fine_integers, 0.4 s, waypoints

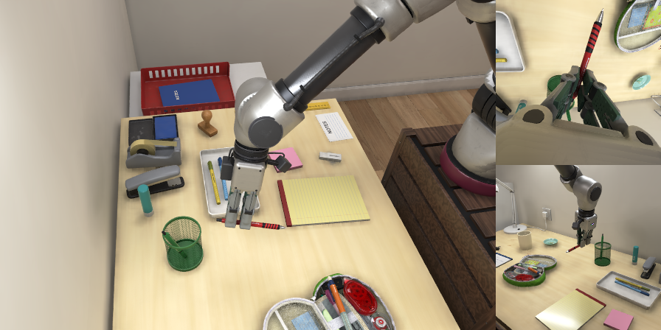R 863 -4 155, 18 25 -95, 17 95 28, 9. Camera 954 491 833, -15 -68 -72, -98 18 3
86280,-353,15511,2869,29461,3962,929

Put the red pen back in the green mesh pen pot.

91196,-1269,19511,1913,25407,2805,0
